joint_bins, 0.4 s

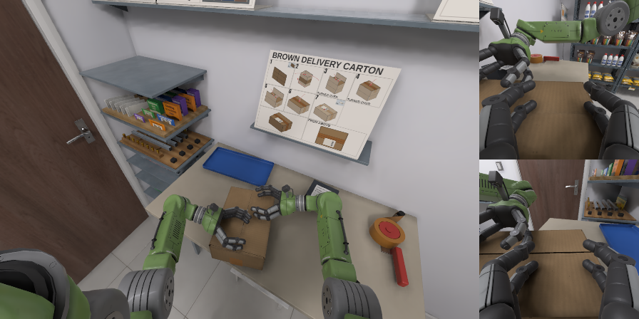R joints 2 7 40 41 106 -105 32, 566 28 141, 7 95 -30, 100 -7 0, 75, tips 18 -45 147, 18 45 147, -18 47 147, -18 -44 147. L joints 16 -20 77 20 123 -134 32, 437 62 140, -6 -97 -22, -100 6 0, 75, tips 19 46 147, 18 -45 146, -18 -46 146, -18 51 146. Torso joints 783. Base. Camera 109 15 786, 72 14 -68, 19 -98 0

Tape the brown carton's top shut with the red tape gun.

144 116 151 142 129 96 144 103 128 139 128 128 118 128 128 117 128 128 136 128 128 127 129 129 128 128 128 152 128 128 128 128 128 128 128 128 128 128 125 128 128 128 128 128
